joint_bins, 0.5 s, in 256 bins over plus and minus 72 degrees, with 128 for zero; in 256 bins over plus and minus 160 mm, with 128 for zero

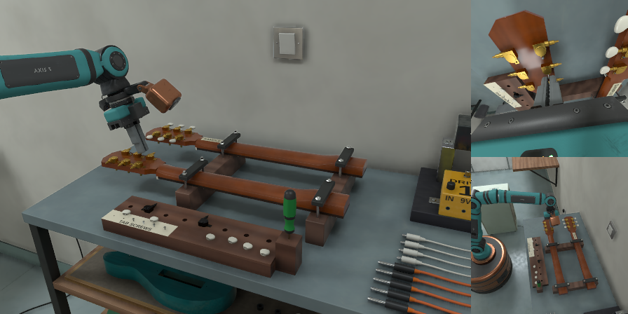R joints 10 12 85 -19 81 86, 772 -198 112, -2 -32 -95, 100 -5 0, 3. Base. Camera -72 -845 555, 83 37 -42, 39 -92 -4

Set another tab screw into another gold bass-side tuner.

128 128 129 128 127 128 1 128 128 128
